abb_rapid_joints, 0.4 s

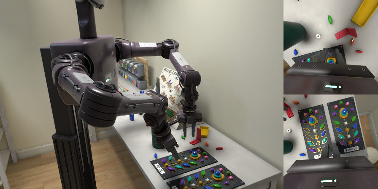R joints 84 47 -108 121 -52 -31 125, 436 -103 899, 35 19 -92, 48 -88 0, 12. L joints 88 29 -109 93 -70 -3 80, 474 116 881, 0 0 -100, 96 27 1, 29. Torso joints 779. Base. Camera 539 -921 1460, -26 91 -33, 97 26 -5
T_ROB_R: MoveAbsJ [83.7,47.2,-108.2,120.7,-52.2,-30.6,125.0], vmax, fine, tool0;
T_ROB_R: g_MoveTo 11.6;
T_ROB_L: MoveAbsJ [88.4,28.6,-109.4,93.3,-69.8,-3.1,80.3], vmax, fine, tool0;
T_ROB_L: g_MoveTo 28.7;
Set_torso [778.9];
Set_base [0.0,0.0,0.0];

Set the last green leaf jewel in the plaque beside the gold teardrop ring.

T_ROB_R: MoveAbsJ [79.6,37.4,-110.5,116.1,-47.3,-33.6,121.0], vmax, fine, tool0;
T_ROB_R: g_MoveTo 0.0;
T_ROB_L: MoveAbsJ [86.5,40.9,-109.9,100.8,-68.6,-7.2,92.9], vmax, fine, tool0;
Set_base [0.0,-0.1,0.0];
